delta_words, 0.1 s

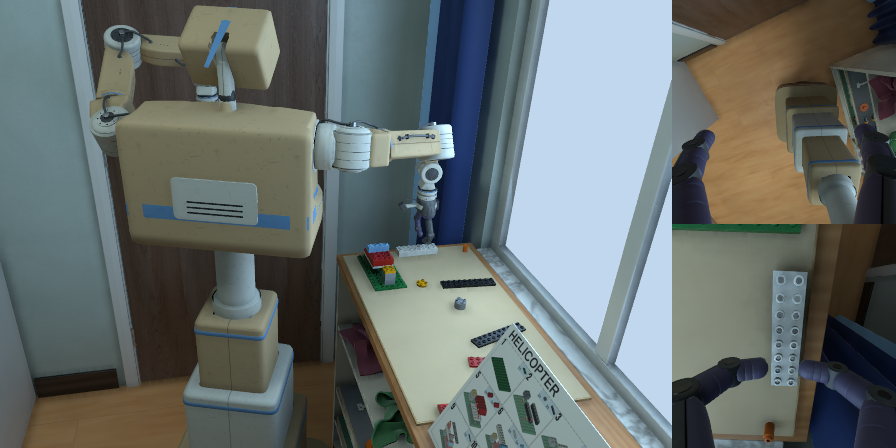R 295 931 1683, 1 100 0, -23 0 97, 25, tips 0 -21 130, 0 20 131. L -353 674 1715, 0 100 0, 99 0 -13, 126, tips 0 75 146, 0 -74 147. Base. Camera 1857, 1 46 89, 100 -3 0

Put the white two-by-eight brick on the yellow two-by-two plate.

R down 2 away 2 tipaway 0 open 1i500500500 L right 1 down 2 away 3 tipaway 0 B500500500
